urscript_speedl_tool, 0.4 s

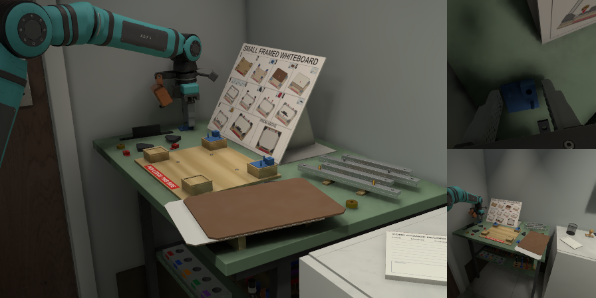R -127 431 1588, 0 100 0, 32 0 -95, 48. Base. Camera 1258, -1 32 95, 100 5 0

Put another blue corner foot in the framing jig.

speedl(in_tool([0.000, 0.000, 0.007, 0.00, 0.00, -0.01]), a=5)
rq_move(144)
set_base([0.000, 0.000, 0.000])
